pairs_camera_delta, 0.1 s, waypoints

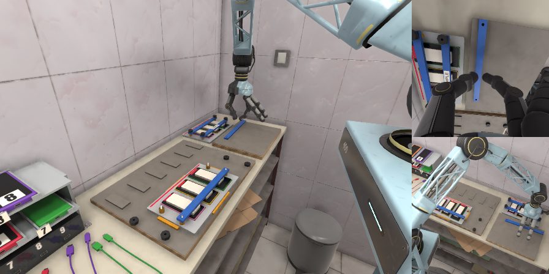R 161 -104 1043, 0 91 42, 90 19 -39, 8, tips 0 -17 176, 30 125 157, 0 14 178, -30 125 157. Camera 447, 1 -90 -43

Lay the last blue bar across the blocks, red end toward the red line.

position x=+6 y=+3 z=+24 rotation rx=+0.5 ry=+1.0 rz=+0.5 grip=+1 thumb thumb_x=+0 thumb_y=+0 thumb_z=+0 index index_x=+0 index_y=+0 index_z=+0 middle middle_x=+0 middle_y=+1 middle_z=+0 ring ring_x=+0 ring_y=+0 ring_z=+0
